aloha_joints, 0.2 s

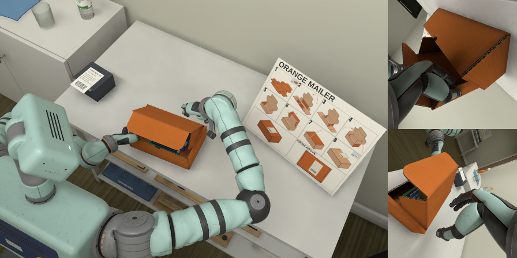R joints 72 64 -43 100 120 -76 -28, 560 -165 952, 31 0 -95, 0 100 0, 53, tips 13 6 104, 18 72 105, 3 72 105. L joints 54 42 -77 124 -17 -81 27, 501 46 861, 97 25 -6, -25 97 0, 0, tips 13 -30 104, 18 -39 104, 4 -41 103. Torso joints 178. Base. Camera -95 -485 1989, 49 25 -84, 45 -89 0
[0.936, 0.734, -1.337, 2.163, -0.289, -1.422, 0.468, 0.00, 0.013, -0.030, 0.104, 0.018, -0.039, 0.104, 0.004, -0.041, 0.103, 1.248, 1.124, -0.759, 1.743, 2.093, -1.334, -0.487, 0.66, 0.013, 0.006, 0.104, 0.018, 0.072, 0.105, 0.003, 0.072, 0.105, 0.178, 0.000, 0.000, 0.000]

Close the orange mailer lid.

[0.937, 0.734, -1.336, 2.164, -0.287, -1.423, 0.466, 0.00, 0.015, -0.052, 0.094, 0.016, -0.023, 0.095, 0.004, -0.040, 0.102, 1.323, 0.993, -0.832, 1.649, 2.130, -1.391, -0.435, 0.67, 0.013, 0.006, 0.104, 0.018, 0.072, 0.105, 0.003, 0.073, 0.105, 0.178, 0.000, 0.000, 0.000]
